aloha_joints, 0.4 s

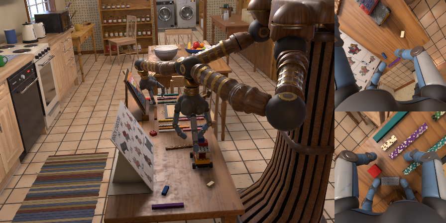R joints -2 64 77 54 -82 -80 -146, 715 -647 795, -22 -30 -93, -17 95 -26, 105, tips 0 -63 179, 62 0 179, 0 62 179, -62 0 179. L joints 78 80 -90 136 83 -97 62, 473 335 994, 0 -1 -100, -100 -6 0, 40, tips 0 30 179, 145 0 158, 0 -30 178, -146 0 158. Torso joints 329. Base. Camera 510 1501 1598, 5 -92 -39, -100 -3 -4
[1.354, 1.402, -1.563, 2.375, 1.456, -1.689, 1.075, 0.21, 0.000, 0.030, 0.179, 0.145, 0.000, 0.158, 0.000, -0.030, 0.178, -0.146, 0.000, 0.158, -0.027, 1.113, 1.337, 0.943, -1.439, -1.395, -2.546, 0.54, 0.000, -0.063, 0.179, 0.062, 0.000, 0.179, 0.000, 0.062, 0.179, -0.062, 0.000, 0.179, 0.329, 0.000, 0.000, 0.000]

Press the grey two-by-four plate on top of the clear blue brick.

[1.354, 1.402, -1.563, 2.374, 1.456, -1.689, 1.075, 0.21, 0.000, 0.030, 0.179, 0.145, 0.000, 0.157, 0.000, -0.029, 0.178, -0.146, 0.000, 0.158, -0.026, 1.111, 1.331, 0.935, -1.446, -1.396, -2.537, 0.48, 0.000, -0.054, 0.179, 0.054, 0.000, 0.179, 0.000, 0.054, 0.179, -0.054, 0.000, 0.179, 0.329, 0.000, 0.000, 0.000]
